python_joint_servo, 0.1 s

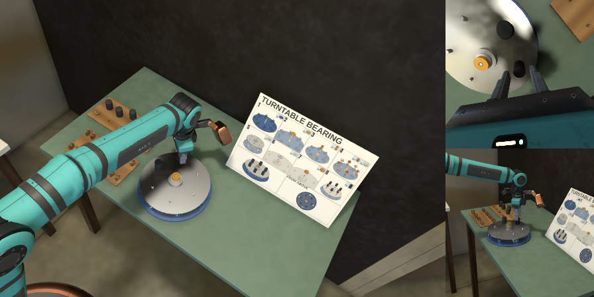R joints 0 11 94 0 75 35, 760 6 891, 0 0 -100, 57 82 0, 41. Camera 246 -393 1847, 53 26 -81, 60 -79 14
arm.servo_j([-0.008, 0.184, 1.648, 0.000, 1.302, 0.612])
arm.gripper.move(0.041)

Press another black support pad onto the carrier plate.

arm.servo_j([-0.053, 0.184, 1.585, 0.000, 1.365, 0.542])
